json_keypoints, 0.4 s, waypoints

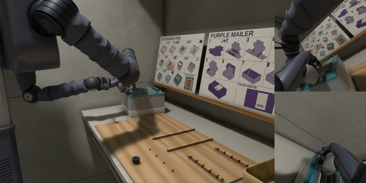R 582 39 942, 4 0 -100, 53 85 2, 18, tips 14 31 124, 24 63 125, 6 65 125, -10 43 56, -22 42 51. L 524 -83 945, 70 -21 -69, -66 19 -73, 11, tips 15 -29 124, 15 -66 125, 6 -44 74, -10 -40 66, -21 -40 59. Base. Camera -275 -886 1189, 71 67 -22, 69 -73 -3
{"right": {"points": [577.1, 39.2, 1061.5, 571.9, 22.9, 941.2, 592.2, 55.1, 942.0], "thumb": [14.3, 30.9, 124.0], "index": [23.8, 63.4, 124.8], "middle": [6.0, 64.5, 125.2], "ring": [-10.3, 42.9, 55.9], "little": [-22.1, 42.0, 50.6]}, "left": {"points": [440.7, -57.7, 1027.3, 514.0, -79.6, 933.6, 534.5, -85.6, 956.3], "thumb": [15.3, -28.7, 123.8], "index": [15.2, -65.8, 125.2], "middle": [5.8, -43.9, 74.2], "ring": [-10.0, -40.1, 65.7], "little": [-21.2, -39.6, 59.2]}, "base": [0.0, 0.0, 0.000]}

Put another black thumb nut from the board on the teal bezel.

{"right": {"points": [579.7, 43.9, 1059.5, 571.9, 37.8, 939.3, 595.2, 42.9, 939.9], "thumb": [15.9, 37.1, 122.5], "index": [23.2, 59.7, 124.0], "middle": [6.1, 60.3, 123.5], "ring": [-9.7, 41.7, 56.2], "little": [-21.5, 41.2, 51.0]}, "left": {"points": [440.5, -58.7, 1020.0, 506.5, -76.7, 917.9, 541.2, -87.4, 955.7], "thumb": [15.3, -7.7, 125.6], "index": [14.9, -65.5, 125.1], "middle": [5.7, -44.0, 74.5], "ring": [-10.0, -39.3, 65.3], "little": [-21.7, -39.8, 58.2]}, "base": [0.1, 0.0, -0.001]}
